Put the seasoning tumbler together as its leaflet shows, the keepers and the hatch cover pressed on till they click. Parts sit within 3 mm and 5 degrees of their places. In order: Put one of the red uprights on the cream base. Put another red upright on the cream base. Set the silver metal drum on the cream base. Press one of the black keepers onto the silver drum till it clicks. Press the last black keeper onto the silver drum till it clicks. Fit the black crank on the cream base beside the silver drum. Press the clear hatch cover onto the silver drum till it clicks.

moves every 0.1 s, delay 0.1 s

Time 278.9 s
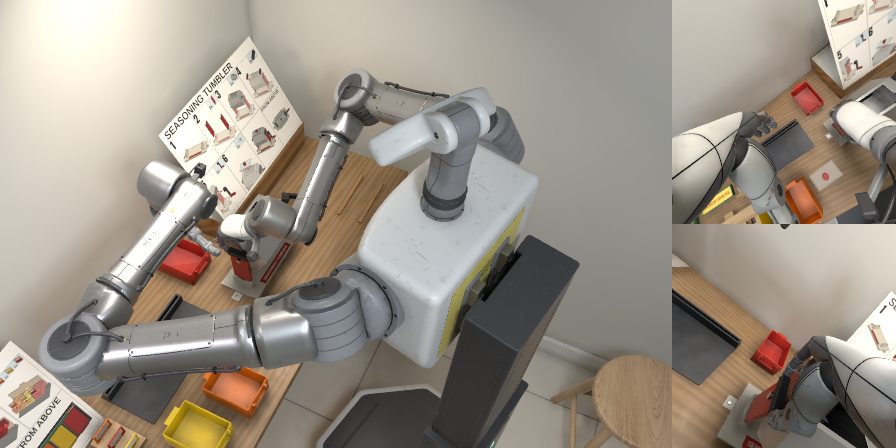C552 R439835488501600506411498545033t513517634i517583635m507548568r489546560e515756539 L425788455547585477577447464104t506535618i525364618m506364618r489363614e403734370

R501498500t505546485
Rt505546485
Rt505546485
Rt505546485
Rt502524496i502475495
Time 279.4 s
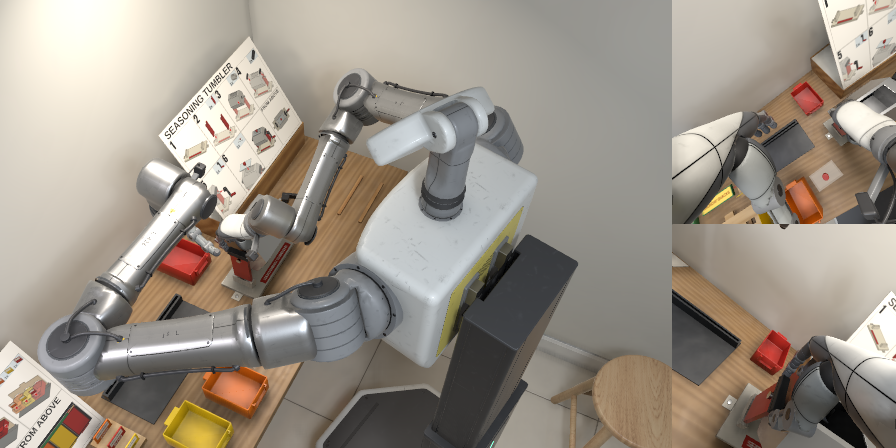C552 R439835488501600506411498545033t513517634i517583635m507548568r489546560e515756539 L425788455547585477577447464104t506535618i525364618m506364618r489363614e403734370

R502500500t500499500i500499500
R502501500i500501500
hold
Rt500501500i500501500
Rt500499500
Rt499496500i500504500m500500501r500500501
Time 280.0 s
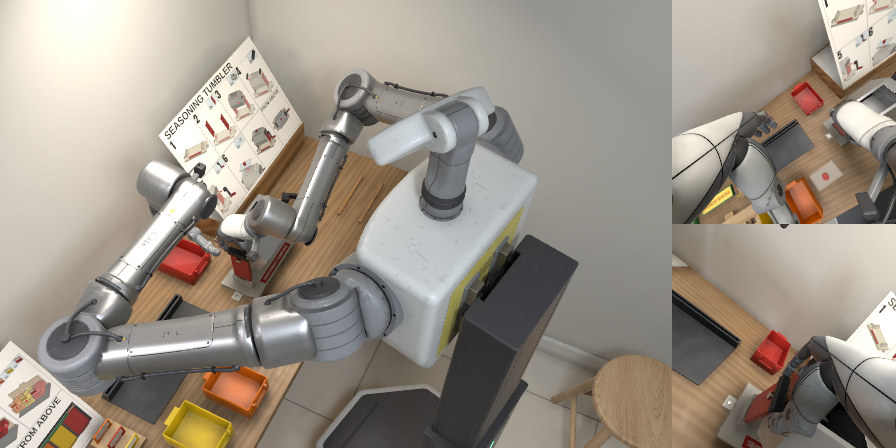C552 R439835488501600506411498545037t513514634i517586635m507548568r489546560e515756539 L425788455547585477577447464104t506535618i525364618m506364618r489363614e403734370

Rt499492499i500509500m500500503r500498505
Rt499491500i500512500m500499509r500497507
R501497500t499495500i500508500r500497507
R501487500i500502500m500500512r500499506e497489503
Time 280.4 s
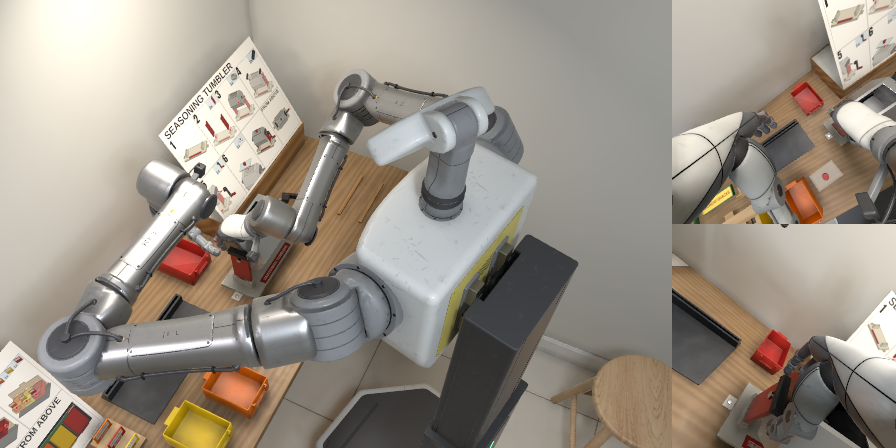C552 R439835488501600506411498545050t511506634i517597635m507547575r489543567e515756539 L425788455547585477577447464104t506535618i525364618m506364618r489363614e403734370

R501476500i500498500m500500508r500500504
R501471499t500501500m500500503
R501473498r500500502
R501482499m500500498r500500501
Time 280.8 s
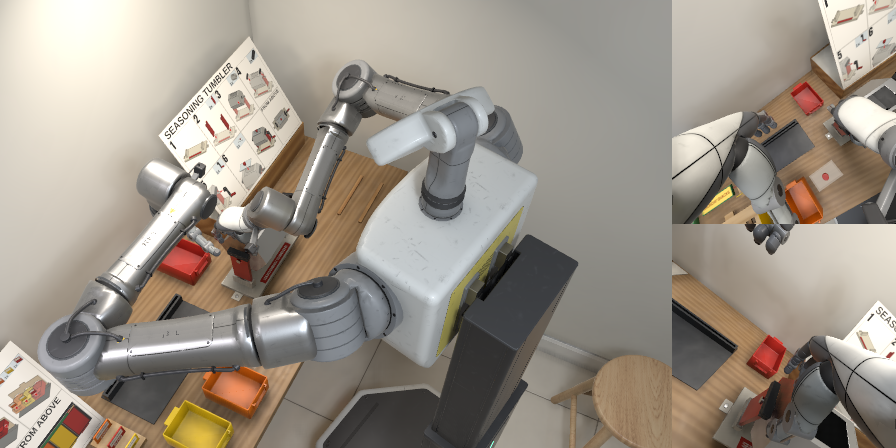C552 R439825488501600505411498545049t511506634i517595635m507547581r489543571e514750541 L425788455547585477577447464104t506535618i525364618m506364618r489363614e403734370

hold
hold
hold
hold
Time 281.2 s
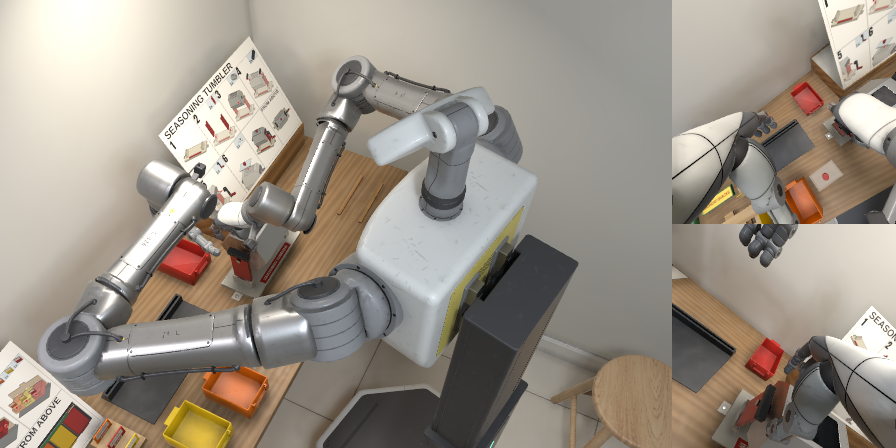C552 R439823488501600506411498545049t511506634i517595635m507547581r489543571e514749542 L425788455547585477577447464104t506535618i525364618m506364618r489363614e403734370

hold
hold
hold
R508491513500499500500t501504500i500495500e509488511
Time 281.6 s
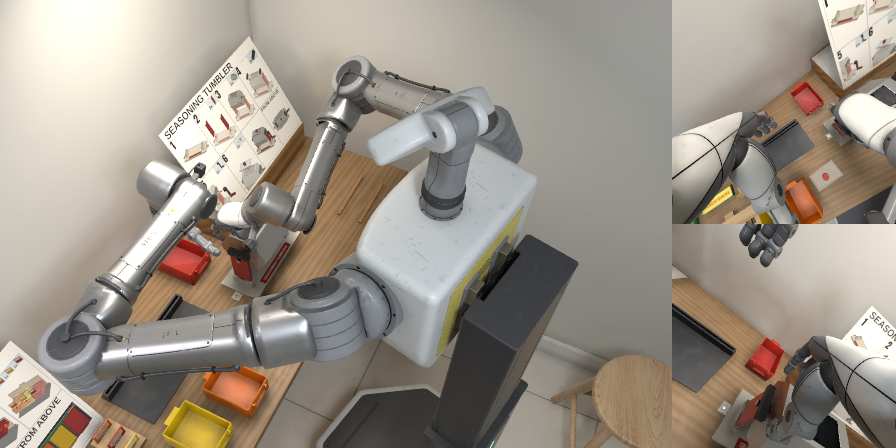C552 R439823488501600506411498545049t511506634i517595635m507547581r489543571e514749542 L425788455547585477577447464104t506535618i525364618m506364618r489363614e403734370

R515482526499497500500t501508500i499492500e521480522
R521475538499496500500t502510500i500489500e533472531
R524472544499495500500t502511500i500489500e540468532
R526470547499495500500t501510500i500489500e546465531
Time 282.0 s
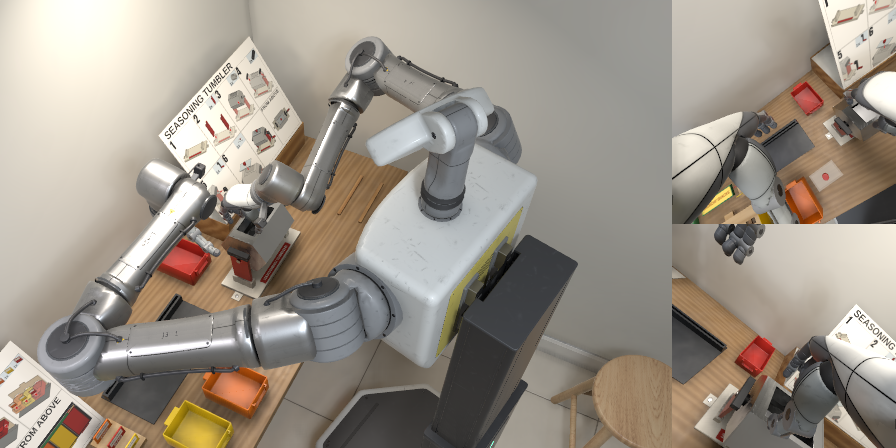C552 R446815501500600505408498540033t513516634i516584635m507547580r489543571e526738553 L425788456547585477577447464104t506535618i525364618m506364618r489363614e403734370

R526472547499495500500t501508500i500495500e549467527
R527479548499495500500t501506500i500496500e552471523
R527487549499494499500t499500500i500495500e552476518
R528501550499494499500t500514497i502480496m500500497r500501498e550485513
